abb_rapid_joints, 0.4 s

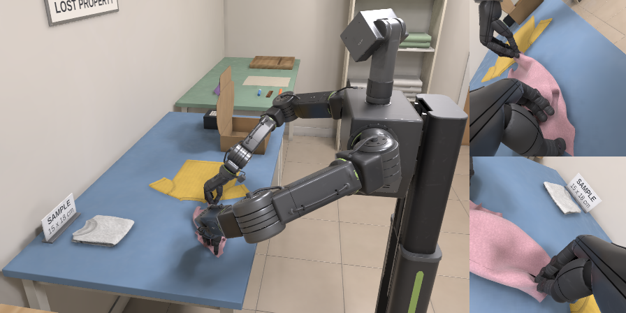R joints 74 42 -104 100 36 -45 64, 545 -124 48, 1 0 -100, 94 33 1, 0, tips 12 36 104, 19 40 105, 3 40 106, -11 38 102, -24 40 92. L joints 77 36 -113 88 107 -24 -42, 494 74 13, 1 -3 -100, -24 97 -4, 32, tips 12 -17 104, 18 -61 105, 3 -61 105, -11 -61 102, -23 -62 92. Torso joints 754. Base. Camera 247 1091 821, 16 -89 -42, -98 -17 -1
T_ROB_R: MoveAbsJ [73.7,41.9,-103.5,99.9,36.3,-45.3,64.1], vmax, fine, tool0;
T_ROB_R: g_MoveTo 0.0;
T_ROB_R: Set_thumb [11.6,35.7,103.9];
T_ROB_R: Set_index [18.5,40.4,105.0];
T_ROB_R: Set_middle [3.0,39.9,105.9];
T_ROB_R: Set_ring [-10.9,38.3,102.5];
T_ROB_R: Set_little [-23.6,39.5,91.9];
T_ROB_L: MoveAbsJ [76.6,36.2,-113.3,88.4,107.3,-24.0,-41.6], vmax, fine, tool0;
T_ROB_L: g_MoveTo 31.7;
T_ROB_L: Set_thumb [12.4,-17.0,103.7];
T_ROB_L: Set_index [17.8,-61.3,105.2];
T_ROB_L: Set_middle [3.4,-61.1,105.4];
T_ROB_L: Set_ring [-10.8,-60.9,102.0];
T_ROB_L: Set_little [-23.0,-62.1,92.0];
Set_torso [754.4];
Set_base [0.0,0.0,0.0];

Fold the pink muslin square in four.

T_ROB_R: MoveAbsJ [73.7,41.9,-103.5,99.9,36.3,-45.3,64.2], vmax, fine, tool0;
T_ROB_R: Set_thumb [17.9,68.6,83.0];
T_ROB_R: Set_index [14.3,19.4,92.9];
T_ROB_R: Set_middle [4.7,27.7,98.8];
T_ROB_R: Set_ring [-10.9,38.2,102.5];
T_ROB_R: Set_little [-23.4,40.2,91.9];
T_ROB_L: MoveAbsJ [77.0,35.3,-114.0,87.8,106.7,-24.7,-40.8], vmax, fine, tool0;
T_ROB_L: g_MoveTo 21.5;
T_ROB_L: Set_thumb [13.0,-22.6,103.0];
T_ROB_L: Set_index [17.8,-56.3,104.2];
T_ROB_L: Set_middle [3.4,-58.6,104.6];
T_ROB_L: Set_ring [-10.8,-54.6,102.0];
T_ROB_L: Set_little [-23.0,-56.3,92.0];
Set_base [0.0,0.1,0.0];
